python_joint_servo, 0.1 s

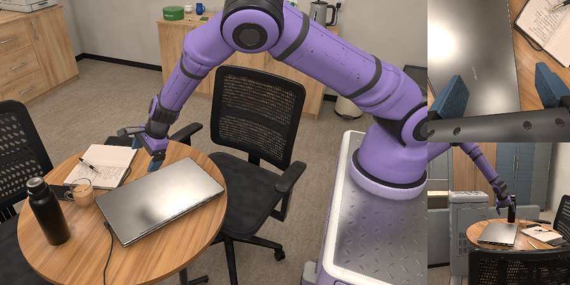R joints -34 55 -33 100 85 27 59, 919 73 175, 38 14 -91, 83 -48 27, 94. Camera 405 724 805, 32 -75 -58, -92 -39 0
arm.servo_j([-0.591, 0.953, -0.571, 1.753, 1.478, 0.466, 1.029])
arm.gripper.move(0.094)

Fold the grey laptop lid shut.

finish()
